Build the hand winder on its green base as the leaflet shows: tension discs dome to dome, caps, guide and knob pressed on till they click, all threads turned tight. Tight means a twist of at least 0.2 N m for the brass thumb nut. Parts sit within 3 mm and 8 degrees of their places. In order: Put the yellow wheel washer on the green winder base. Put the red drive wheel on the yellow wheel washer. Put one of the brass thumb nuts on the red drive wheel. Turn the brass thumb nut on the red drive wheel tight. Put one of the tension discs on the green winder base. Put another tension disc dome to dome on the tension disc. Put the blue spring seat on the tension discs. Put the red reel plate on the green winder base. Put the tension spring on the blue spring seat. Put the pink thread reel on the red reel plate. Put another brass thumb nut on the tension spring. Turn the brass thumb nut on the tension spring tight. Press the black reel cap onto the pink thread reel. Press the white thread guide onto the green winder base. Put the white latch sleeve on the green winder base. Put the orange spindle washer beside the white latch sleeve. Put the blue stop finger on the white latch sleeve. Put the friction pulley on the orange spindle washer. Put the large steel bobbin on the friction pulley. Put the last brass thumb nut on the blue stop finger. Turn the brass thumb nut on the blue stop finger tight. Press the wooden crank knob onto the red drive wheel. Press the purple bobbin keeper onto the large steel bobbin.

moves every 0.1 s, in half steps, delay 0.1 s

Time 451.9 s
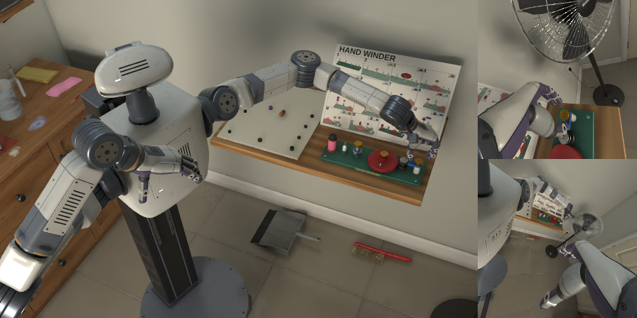C545 R442679418500600500583500556096t515488623i521606624m504606625r487607622l472604602e374679359 L618772518500600500401500485038t515480624i524427626m506426625r490460566l479461559e531716569

Lt500498499i499503499m500502499
L500502500t501488498i499507499m500507498r500500498l500499498
Lt500497500i500502500m500502500r500499500l501500500
Lt500492498i500503499m500504499r500500498l501500499
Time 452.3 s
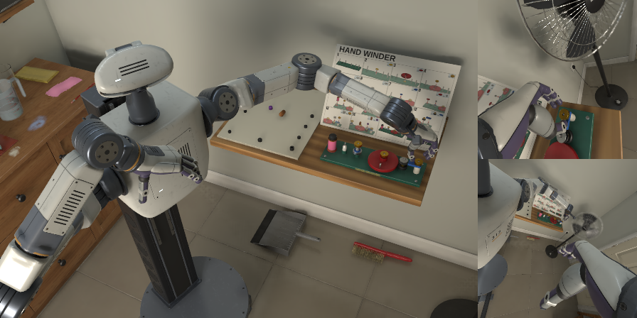C545 R442679418500600500583500556096t515488623i521606624m504606625r487607622l472604602e374679359 L618772518500600500402500479030t515476624i523431625m506430625r490460565l478461559e531717569

Lt499505501i500496500m500496501r500500501l500500501
Ll500500501
Li500496501
hold
